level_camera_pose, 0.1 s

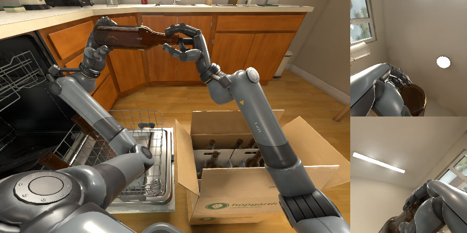R -17 91 420, -98 -19 5, 18 -77 61, 20, tips 16 27 123, 25 64 124, 6 64 124, -14 43 56. L -198 86 444, 79 -44 -44, -9 61 -78, 68, tips 17 -4 123, 27 -88 125, 6 -88 125, -13 -40 66. Base. Head 24 42. Camera 993, 0 67 74, 100 0 0
R496523355402481505518423561020t500500500i500500500m500500500r500500500 L450521361579456456491561422068t500500500i500500500m500500500r500500500 B500500500 E500500

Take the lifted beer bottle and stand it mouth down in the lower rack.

R496523355402481505518423561006t503529489i499485495m500485493 L451521360579456456491561422058t500494500i500502500m500503500r500499499 E499501
